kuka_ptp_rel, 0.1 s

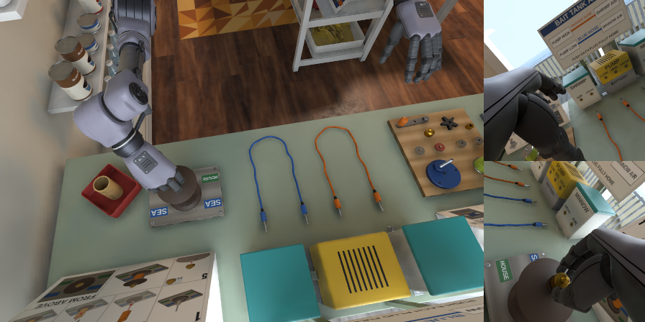R joints 11 19 91 42 -73 -38, 518 -329 150, -1 -1 -100, 79 61 -1, 18, tips 15 31 124, 22 64 126, 5 63 125, -11 40 59, -27 38 55. L joints -25 5 137 5 -52 5, 395 265 267, 38 -10 -92, -92 -2 -38, 96, tips 15 12 123, 26 -105 124, 5 -106 125, -16 -106 122, -40 -102 103. Torso joints 761. Base. Camera 779 -176 740, -42 5 -91, 19 98 -4

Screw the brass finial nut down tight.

R: PTP_REL {A1 -1.23, A2 -3.53, A3 1.03, A4 -11.10, A5 1.99, A6 12.69}
R: GRIP(3.3)
R: SET_ring({ring_x -0.1, ring_y 0.2, ring_z -0.9})
R: SET_little({little_x 0.0, little_y 1.0, little_z -1.8})
L: PTP_REL {A1 0.01, A2 0.07, A3 -0.01, A4 0.00, A5 0.01, A6 0.06}
